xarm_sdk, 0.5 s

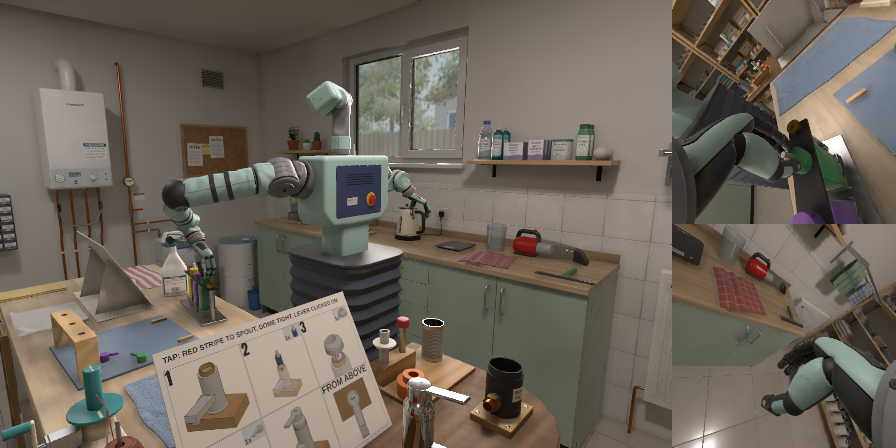R 29 -564 289, 0 0 -100, -72 -69 0, 40, tips 12 13 104, 18 66 105, 3 66 105. L 302 364 162, 1 0 -100, 98 21 1, 13, tips 14 -27 104, 17 -53 105, 4 -53 105. Base. Camera -973 1001 571, 69 -70 -17, -71 -70 -1
right.set_servo_cartesian([29.0, -564.1, 288.9, 179.9, 0.1, -46.0])
right.set_gripper_position(425)
right.move_thumb(12.4, 12.7, 104.2)
right.move_index(17.9, 65.6, 105.4)
right.move_middle(3.3, 65.7, 105.2)
left.set_servo_cartesian([301.6, 363.8, 161.5, 179.5, 0.2, 102.4])
left.set_gripper_position(138)
left.move_thumb(13.8, -27.4, 104.3)
left.move_index(17.5, -53.3, 104.9)
left.move_middle(3.6, -52.9, 104.9)
base.move(0.0, 0.0, 0.0)

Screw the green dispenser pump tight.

right.set_servo_cartesian([30.2, -562.6, 289.8, 179.8, 0.1, -46.0])
right.set_gripper_position(427)
right.move_thumb(12.2, 12.9, 104.2)
right.move_index(18.0, 65.7, 105.3)
right.move_middle(3.3, 65.6, 105.2)
left.set_servo_cartesian([303.7, 365.5, 149.6, 179.9, 0.0, 39.8])
left.set_gripper_position(179)
left.move_thumb(11.0, -24.1, 104.8)
left.move_index(17.8, -53.3, 105.4)
left.move_middle(3.6, -54.1, 105.8)
base.move(0.0, -0.1, 0.0)
